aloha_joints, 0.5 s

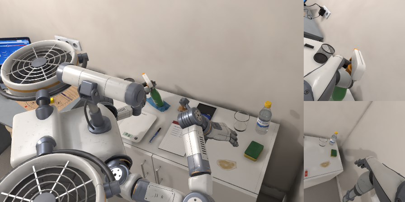R joints 104 48 -72 121 -103 98 -110, 421 -121 421, 0 0 -100, 100 0 0, 96, tips 15 -12 123, 21 106 124, 4 106 125, -13 107 122, -28 104 102. L joints -25 28 18 95 121 42 4, 369 551 173, 93 32 -15, 33 -95 0, 0, tips 15 -46 121, 23 -55 123, 5 -50 121, -10 -43 56, -22 -42 51. Torso joints 635. Camera 95 -703 1303, 14 70 -70, 95 -29 -10
[-0.440, 0.489, 0.322, 1.664, 2.111, 0.737, 0.073, 0.00, 0.015, -0.046, 0.121, 0.023, -0.055, 0.123, 0.005, -0.050, 0.121, -0.010, -0.043, 0.056, -0.022, -0.042, 0.051, 1.807, 0.833, -1.262, 2.109, -1.806, 1.706, -1.925, 1.00, 0.015, -0.012, 0.123, 0.021, 0.106, 0.124, 0.004, 0.106, 0.125, -0.013, 0.107, 0.122, -0.028, 0.104, 0.102, 0.635]

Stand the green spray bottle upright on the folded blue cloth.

[-0.418, 0.495, 0.304, 1.637, 2.133, 0.738, 0.041, 0.00, 0.015, -0.063, 0.113, 0.020, -0.040, 0.117, 0.005, -0.046, 0.118, -0.010, -0.043, 0.056, -0.022, -0.042, 0.051, 1.807, 0.836, -1.261, 2.111, -1.805, 1.706, -1.925, 1.00, 0.015, -0.012, 0.123, 0.021, 0.106, 0.124, 0.004, 0.106, 0.125, -0.013, 0.107, 0.122, -0.028, 0.104, 0.102, 0.635]
